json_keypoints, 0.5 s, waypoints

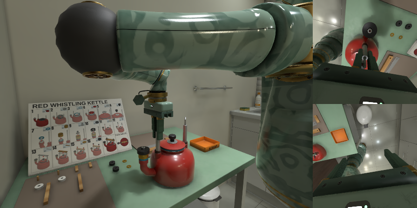R 381 -297 410, 3 1 -100, -1 -100 -1, 110. L 357 307 169, -1 0 -100, 100 4 -1, 15. Base. Camera -42 570 345, 83 -54 -13, -54 -84 0
{"right": {"points": [377.7, -297.6, 530.3, 381.4, -232.0, 410.7, 380.5, -362.0, 410.0]}, "left": {"points": [358.0, 307.7, 289.1, 375.0, 308.1, 169.0, 339.6, 306.8, 169.2]}, "base": [0.0, 0.0, 0.000]}

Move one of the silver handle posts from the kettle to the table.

{"right": {"points": [377.8, -297.5, 530.3, 381.5, -231.8, 410.7, 380.5, -361.8, 410.0]}, "left": {"points": [357.4, 307.5, 304.7, 371.8, 307.9, 184.6, 341.4, 306.8, 184.8]}}
